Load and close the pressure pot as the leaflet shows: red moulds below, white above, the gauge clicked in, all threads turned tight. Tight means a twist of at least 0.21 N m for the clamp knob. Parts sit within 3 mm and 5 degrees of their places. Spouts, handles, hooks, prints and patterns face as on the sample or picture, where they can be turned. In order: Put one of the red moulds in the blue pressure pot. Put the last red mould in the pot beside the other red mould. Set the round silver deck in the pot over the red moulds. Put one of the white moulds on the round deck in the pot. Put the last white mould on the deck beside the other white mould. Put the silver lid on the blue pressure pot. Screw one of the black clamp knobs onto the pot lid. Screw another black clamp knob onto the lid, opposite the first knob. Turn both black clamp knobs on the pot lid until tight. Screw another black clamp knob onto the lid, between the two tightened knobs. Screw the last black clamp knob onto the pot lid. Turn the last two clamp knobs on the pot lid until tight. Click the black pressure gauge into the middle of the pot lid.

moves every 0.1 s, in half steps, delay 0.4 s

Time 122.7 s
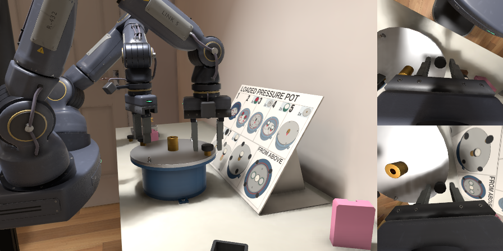C512 R511551419500600500599500511047e451447397 L466551444500600500436500577047e451465516

R498498500500392500500 L498488500500436500500
R498498500500392500500 L498474502500474500500e487490505
R498500502500394500500 L496452507500488500500e480488516
R498500502500394500500 L494440517500482500500
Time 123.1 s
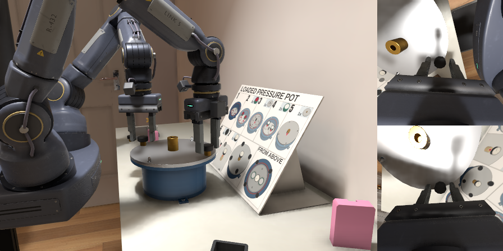C512 R511552419500600500563500578047e452448391 L466551444500600500401500511047e445459512

R498498502500394500500 L486450538500472500500
R498496500500400500500 L479470561500466500500
R498488502500434500500 L474490576500462500500
R498476502500474500500 L474504578500462500500
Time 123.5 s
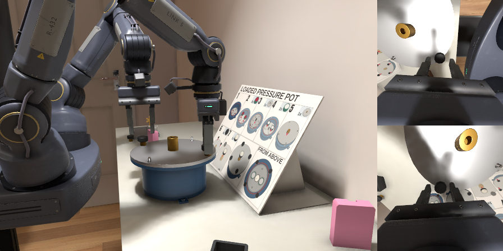C512 R511552419500600500491500600047e454449386 L466544445500600500401500487047e441456512

R498456498500488500500 L475512581500460500500
R500444490500486500500 L476516577500460500500
R508452471500476498500 L474518574500462500500
R514468450500468500500 L474520578500460500500
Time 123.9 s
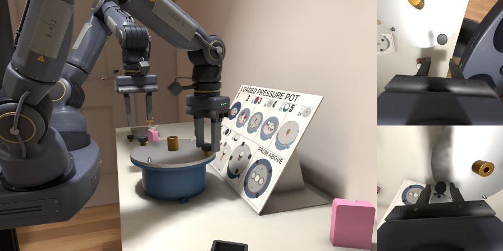C512 R511550419500600500438500578047e455450383 L462539458500600500407500463047e429450519

R517490436500464500500 L476520579500460500500
R518504432500462500500 L476520577502460500500
R518514432498462500500 L476520577502462500500
R518518432498462500500 L474518576500462500500
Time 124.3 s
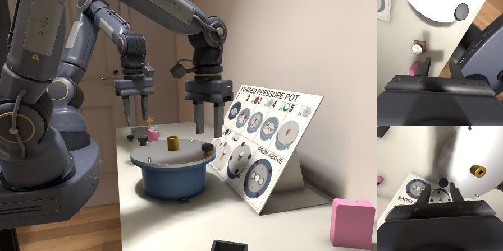C512 R512541415500600501428500569047e450449380 L457543474500600499421500438047e415446526

R518522434500462500500 L474518576500460500500
R517522436500462498500 L474520576500460500500
R517522436500462498500 L476520577502462500500
R517522436500462500500 L476518577502462500500
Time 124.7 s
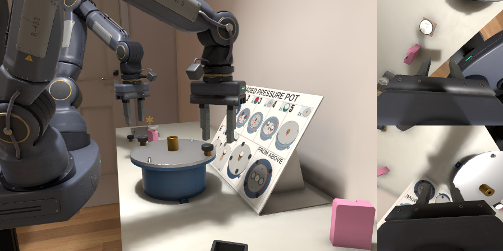C512 R516542401500600500412500547047e450450375 L453547490500600500442500419047e402444528

R517522436500464500500 L476518577500462500500
R518522434498462500500 L476520579500460500500
R515522436498462498500 L474518576502460500500
R517522436500462500500 L476518577502460500500
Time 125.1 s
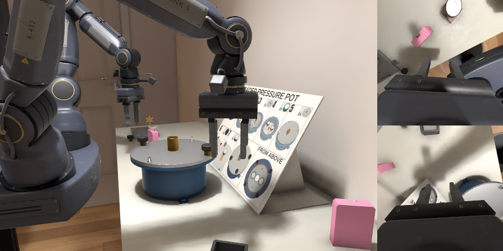C512 R520547387500600501402500522047e452452371 L448551506500600500467500406047e391443527

R517522436500464500500 L476518577500462500500
R517522436500462500500 L476520577500462500500
R517522436498462498500 L474520576502460500500
R517522436498462498500 L474520576502460500500
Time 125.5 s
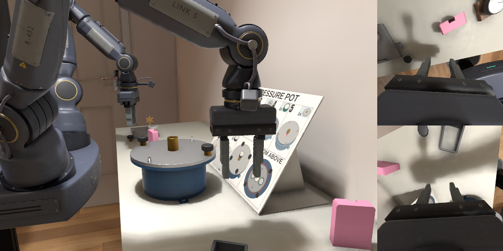C512 R524552374500600500400500495047e455456366 L443556522500600500496500400047e387442525

R517522436500464500500 L477518573500462500500
R517522436500464500500 L478516567500462500500
R517522436500462500500 L483512554502460500500
R516520442500462498500 L488508536502464500500
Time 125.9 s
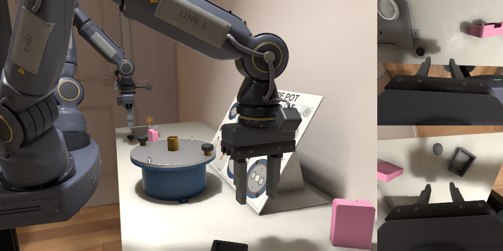C512 R528557360500600500405500468047e458461360 L438560538500600500524500403047e387443526

R512514453500462498500 L494504517500478500500
R506508471500466500500 L497500505
R503504486498478500500
R499500496
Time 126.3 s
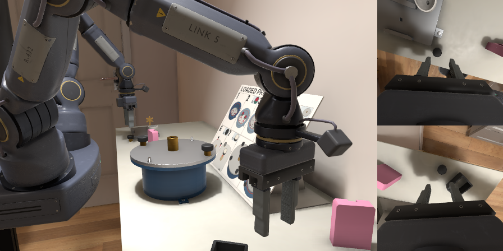C512 R532562347500600500417500444047e461468355 L434563551500600500551500414047e390444528

R498498500500498498500
hold
R498498502500500500500
hold
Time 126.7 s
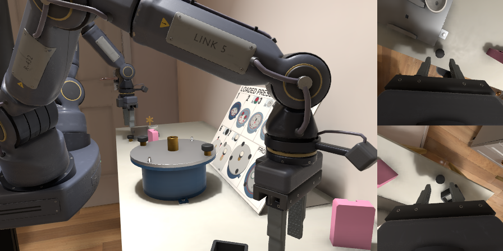C512 R533564341500600500430500428047e463473351 L434564552500600499556500417047e390444529

hold
R498498500
R498500500 L498500500500498500500
R498506500 L498508502500494500500
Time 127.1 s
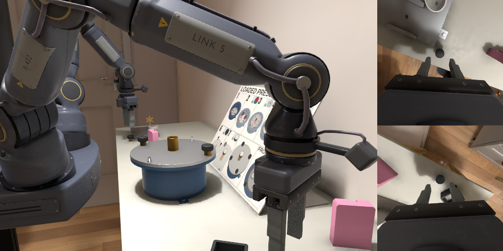C512 R533564341500600500430500428047e463472351 L434564552500600500556500417047e390444529

R498516500 L498518502500490500500
R498532500 L500532502500488498500
R498544500 L500544502500488498500
R498548500 L500548502500490500500
R500542500 L498544500e528520534
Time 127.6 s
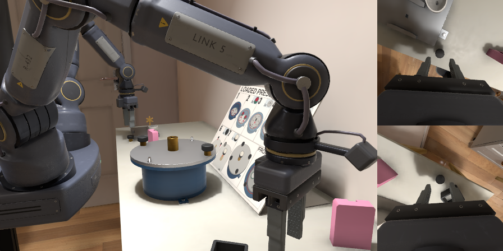C512 R533564341500600500430500428047e463473351 L434564552500600500557500418047e391444530

R498530502 L498532500
R498518502 L498518500
L498506500
L498502500
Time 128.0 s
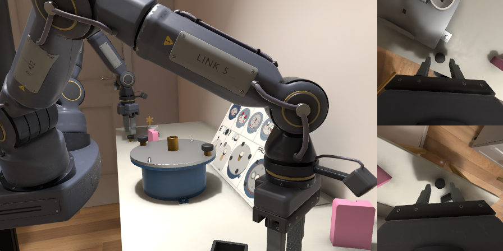C512 R533572341500600500430500428047e465476350 L434572553500600500564500423047e397447535

hold
hold
hold
hold
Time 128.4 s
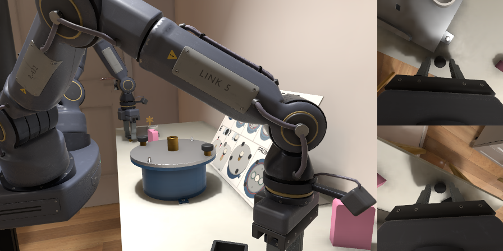C512 R533577341500600500430500428047e466478350 L434577552500600500564500423047e400450539

R498498500500500500472 L500498500500500500473
hold
hold
L498500502
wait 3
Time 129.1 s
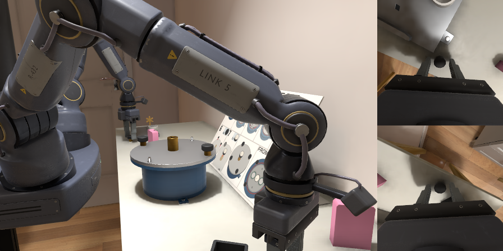C512 R533577341500600500430500428047e466478350 L434577552500600500564500423047e400450539

hold
hold
hold
hold
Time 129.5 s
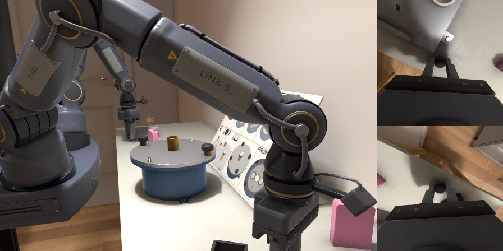C512 R533577341500600500430500428029e466478350 L434577553500600500564500423029e400450539

hold
L498502500
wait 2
R498488502500498500500 L498490500500498500500
R498472502500494500500 L498476498500494500500
R495446503500486500500 L504450493500482500500
R490424508500478500500 L512430480500470500500
R479410524500474500500 L529424457500464500500
R465404540500472500500 L542430435500464500500
R449418559500472500500 L554446417500464500500
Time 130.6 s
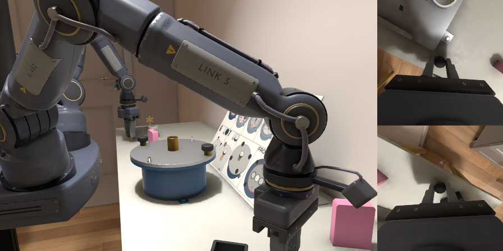C512 R533574341500600500433500426029e466477350 L434574552500600500567500425029e398448537

R438438571500472500500 L557462412498464500500
R430456582500472500500 L562472407498464500500
R427468587502472500500 L564476407498464498500
R425476587502472502500 L563476405498464498500
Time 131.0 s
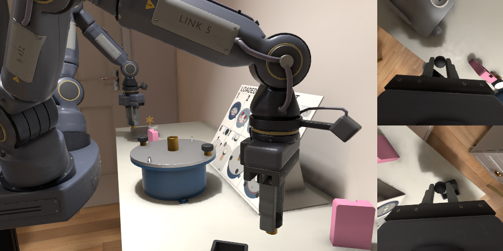C512 R528556347500600500448500415029e458467352 L441559542500600501583500444029e390444528

R425478587500472502500 L563476405498464500500
R425478587500474500500 L562476407498464500500
R424478590500472500500 L565476405500462500500
R424478589502472500500 L563476405500462500500
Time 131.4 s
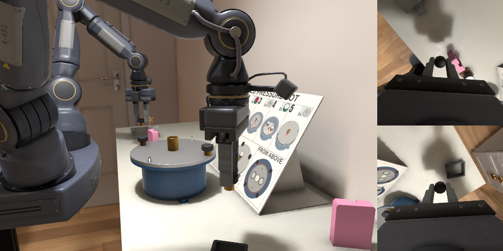C512 R514547365500600500466500406029e445455358 L455553523500600501595500468029e394444528

R425478587502472500500 L563478405498464498500
R423478588502472500500 L565476405498464498500e575514475
R424478589500472502500 L563476405500464500500e576516469
R435480578500474502500 L562476407500464500500
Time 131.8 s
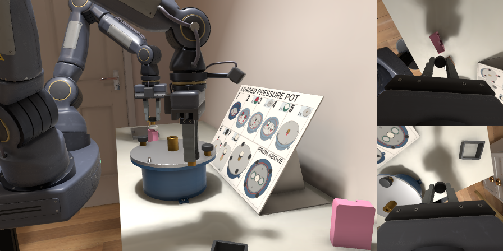C512 R499543382501600499486499401029e433448363 L468548503500600501600501493029e406445528

R443484566502474500500 L563476405500464498500
R457488548502472500500 L563476405498462498500
R474492529502474500500 L560476406498464498500
R487494516502484502500 L556478416500464500500
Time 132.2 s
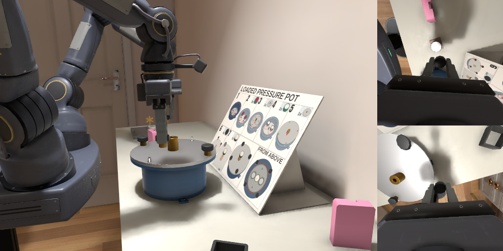C512 R483539400500600499506499400029e423444367 L481544483499600500598501519029e422448523

R495498505500494500500 L547482430500464500500
L533488450498464498500
R498498502500500500500 L521492470498466498500
L507494487500478500500
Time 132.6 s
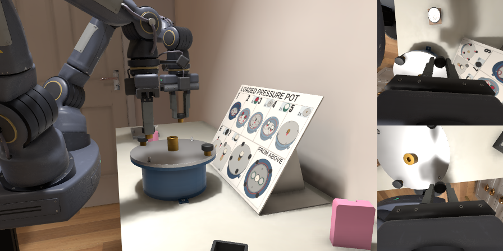C512 R476537409500600500524500403029e419443369 L495539463500600500590500544029e436451510

L501496496500492500500
hold
hold
hold
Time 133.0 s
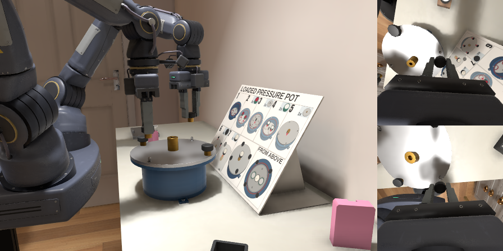C512 R476536409500600500525500403029e419443369 L501537454500600500576500565029e442454500

hold
hold
L497498504
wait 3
R500498502 L498498500
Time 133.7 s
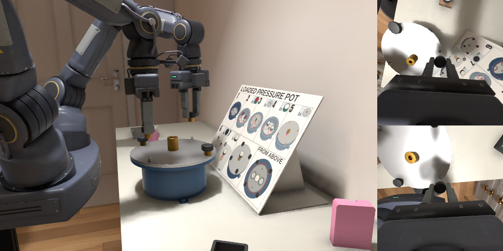C512 R476537409500600500525500403029e419443369 L501537453500600500576500565029e442454500

Le496496489
hold
hold
hold
R498506502 L500506502
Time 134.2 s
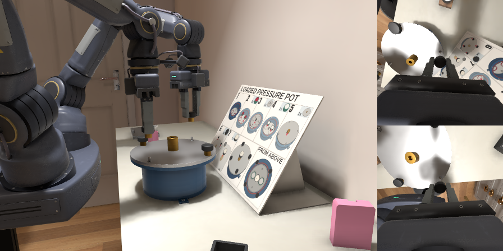C512 R476536410500600500525500403029e419443369 L501537454500600500576500565029e442454500

R496516501 L498516502e502502490
R496534501 L498532502e502502480
R496544499 L498544500e503502474
R496544499 L498544500e507504475
R498536502 L498536502e508506483
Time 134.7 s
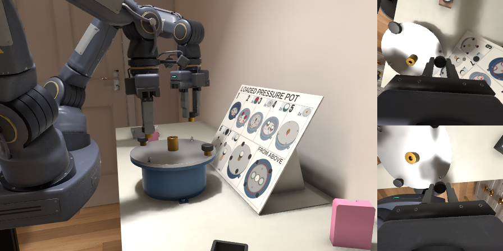C512 R476537410500600500525500403029e419443368 L501537454500600500576500565029e441454498

R498526502 L498524502
R498518502 L498518502
R498514502 L498514502
R498510502 L498512502e502502490
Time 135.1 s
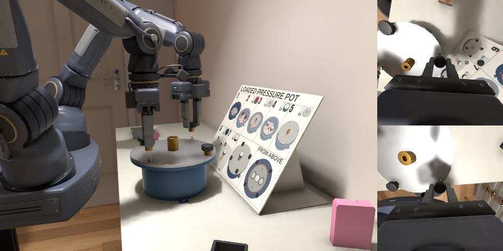C512 R476545410500600500525500403029e425444368 L501545454500600500576500565029e442454494

R498506502
L498504500
hold
hold
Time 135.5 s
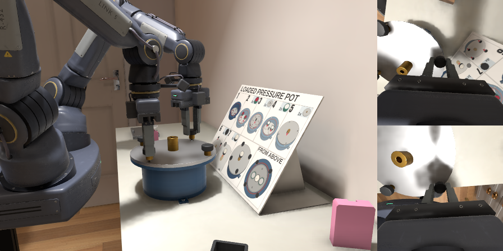C512 R476550410500600500525500403029e429445367 L501550454500600500576500565029e443455493

R498504502500546500500 L498504500500546500500
R498504502500592500500 L498504500500592500500
R498504502500614500500 L498504502500614500500
R498504502500616500500 L498504502500616500500
R498504502500618500500 L498504502500618500500
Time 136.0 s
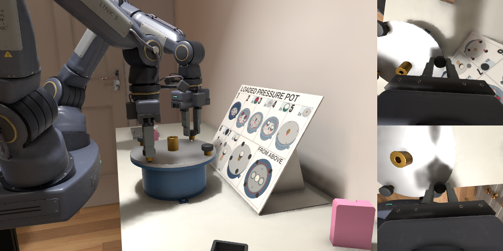C512 R476550410500600500525500403029e430445367 L501550454500600500576500565029e443455492

R498504502500618500500 L498504502500618500500e520518533
R498504502500618500500 L498504502500618500500
R498504502500620500500 L498504502500620500500
R498504502500618500500 L498504502500618500500
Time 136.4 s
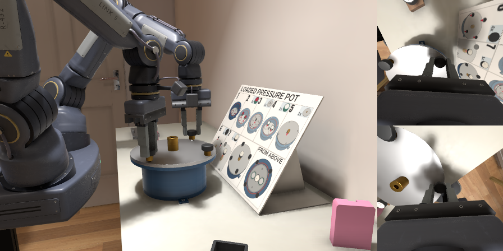C512 R476550410500600500455500411029e429445368 L501550454500600500600500499029e445457497

R498504502500618500500 L498502502500618500500e521524529
R498504502500616500500 L498502500500616500500
R498502502500618500500 L498502500500618500500
R498502502500618500500 L498502500500618500500
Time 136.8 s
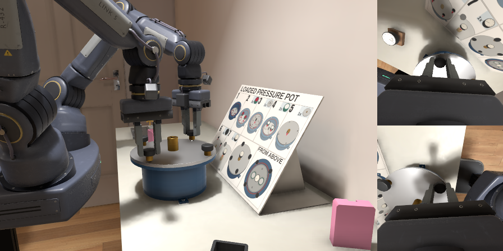C512 R476550410500600500404500473029e429444369 L501550454500600500566500425029e449460503

R498502502500620500500 L498502500500620500500
R498502502500618500500 L498502500500618500500e519528524
R498502502500616500500 L498502500500616500500
R498502502500620500500 L498502500500620498500
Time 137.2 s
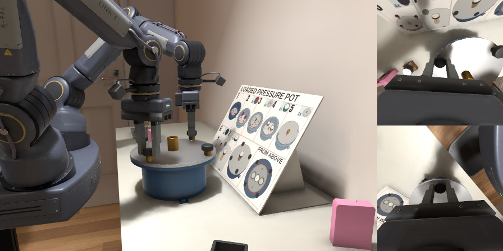C512 R476550410500600500415500553029e429444369 L501550454500600500489500401029e452464508

R498502502500620500500 L498502500500620498500
R498502502500620498500 L498502500500620500500e516530520
R498502502500618498500 L498502500500618500500
R498502502500616500500 L498500500500616500500
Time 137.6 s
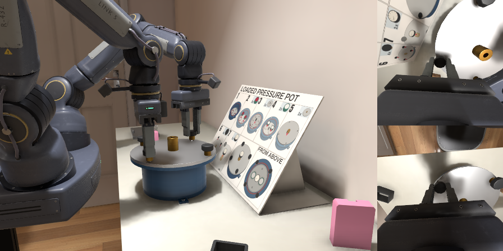C512 R476550410500600500483500599029e428443370 L501550454500600500419500441029e455469513

R498502502502616500500 L498500500500616500500e515530517
R498502502502618500500 L498500500500618500500
R498500502500620500500 L498500500500620500500
R498500502500618498500 L498500502500618500500
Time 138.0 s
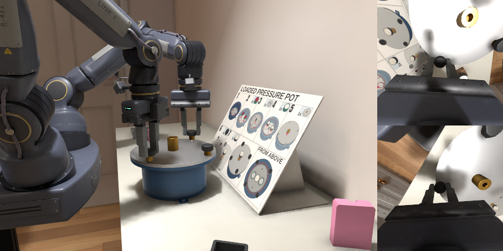C512 R476550410500600500563500578029e428443371 L501550454500600500402500522029e458474517

R498500502500612498500 L498500502500610500500e512530513
R498500502500576500500 L498500502500574500500
R498500502500540500500 L498500502500538500500
R498500502500522498500 L498500502500520500500
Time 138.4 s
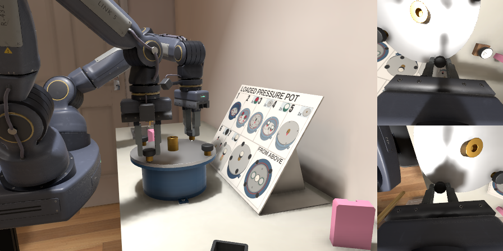C512 R476550410500600500600500506029e428443372 L501550454500600500451500587029e461480519

R498500502500518498500 L498500502500518500500
R498500502500516500500 L498500502500516500500
R498500502500516500500 L498500502500516500500
R498500502500516498500 L498500502500516500500
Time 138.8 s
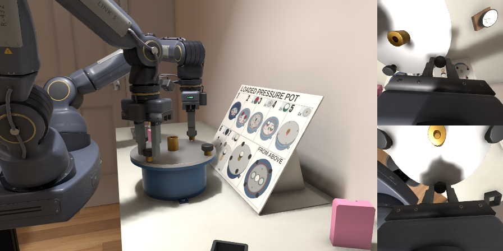C512 R476550410500600500587500451029e427443372 L501550454500600500505500600029e462484521

R498500502500516498500 L498500502500516500500
R498500502500516500500 L498500502500516500500
R498500502500516500500 L498500502500518500500
R498500502500516500500e501494516 L498500502500518500500
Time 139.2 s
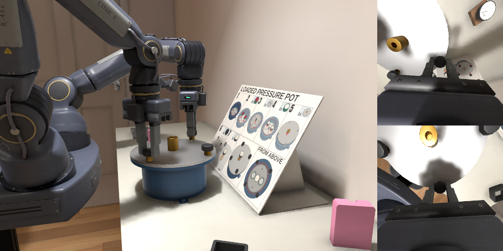C512 R476550410500600500581500441029e427443372 L501550454500600500518500598029e462484521

R498502502500518500500e496490528 L498500502500516500500
R498502502500516500500e493488535 L498500502500516500500
R498500502500516500500e491490535 L498500502500514500500
L498500502500510500500
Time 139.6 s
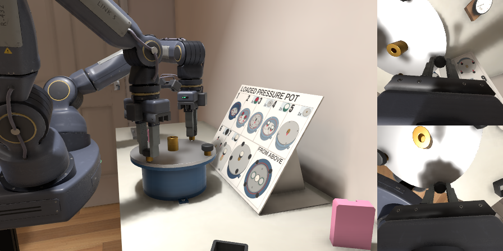C512 R476550410500600500573500432029e427443372 L501550454500600500529500596029e463485521

hold
hold
R498500502500496500510 L498500502500496500510
R498500502500488500509 L498500502500486500509
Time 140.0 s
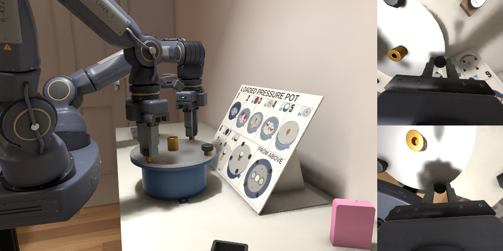C512 R476550410500600500565500424029e425441378 L501550454500600500540500592029e463485522

R498500502500452500500 L498500502500452500500e498496498
R500500502500414500500 L498500502500414500500
R500500500500392500500 L498500502500392500500
R498498500500384500500 L498496500500384500500e490476490
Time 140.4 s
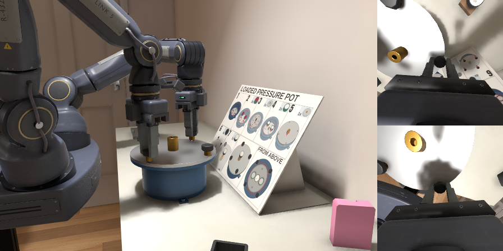C512 R476550410500600500564500423029e425440379 L501550454500600500541500591029e463485522

R498498500500382500500 L498498500500382500500
R498498502500384500500 L498498500500384500500
R498498502500384500500 L498498500500384500500
R498500500500382500500 L498498500500382500500e490476488
